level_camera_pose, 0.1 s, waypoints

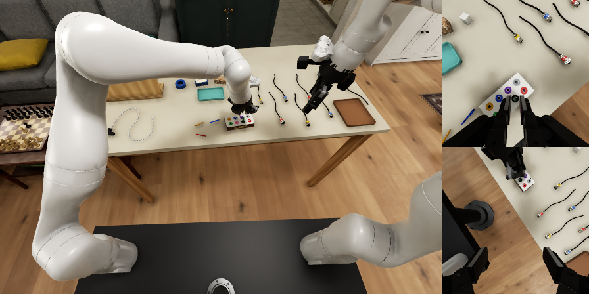R 282 416 447, -13 99 9, 46 -2 89, 85. L 101 583 567, 22 90 37, 86 0 -51, 15. Camera 693, 0 84 54, 100 0 0
R571604362487599509546498589085 L525646392522590537586500449015

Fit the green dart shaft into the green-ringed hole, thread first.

L525651392522590537586500449015
